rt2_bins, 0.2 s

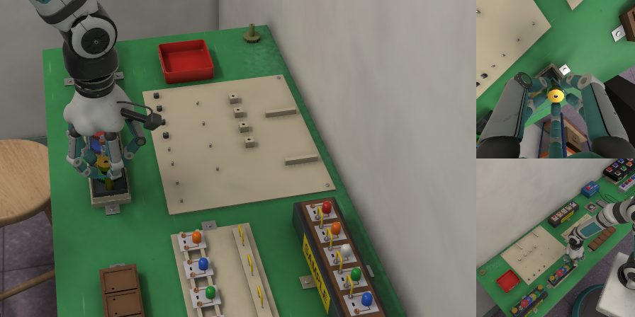R 382 -32 81, 0 0 -100, -93 38 0, 38, tips 0 -27 146, 25 -8 146, 16 22 146, -15 22 146, -26 -8 146. Base. Camera 64 -922 904, 41 63 -66, 85 -53 1

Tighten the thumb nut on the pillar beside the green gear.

0 128 128 128 128 128 128 200 128 130 128 126 129 128 126 126 128 129 126 128 130 129 128 128 128 128
